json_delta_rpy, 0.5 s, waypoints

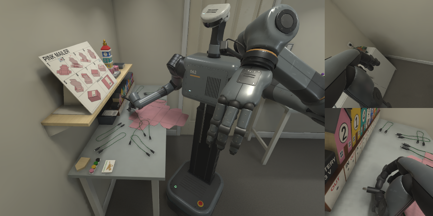R 122 -635 33, 22 -34 -92, -90 -44 -5, 0, tips 17 33 107, 25 55 109, 6 45 64, -14 43 57. L 556 240 524, 0 0 -100, -100 0 0, 96, tips 17 13 122, 29 -106 123, 6 -107 125, -18 -107 121. Base. Camera 871 301 743, -68 -53 -51, -61 79 0

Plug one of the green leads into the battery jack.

{"right": {"position": {"x": 4.7, "y": -7.3, "z": -5.2}, "rotation": {"roll": 0.0, "pitch": 0.0, "yaw": -0.3}, "thumb": {"thumb_x": 1.9, "thumb_y": 5.0, "thumb_z": -2.0}, "index": {"index_x": 0.0, "index_y": -5.9, "index_z": -3.3}, "ring": {"ring_x": 0.2, "ring_y": -0.5, "ring_z": 0.6}}, "left": {"position": {"x": 0.4, "y": 0.1, "z": -0.2}}, "base": {"forward": 0.1, "left": 0.0, "turn_left": 0.0}}
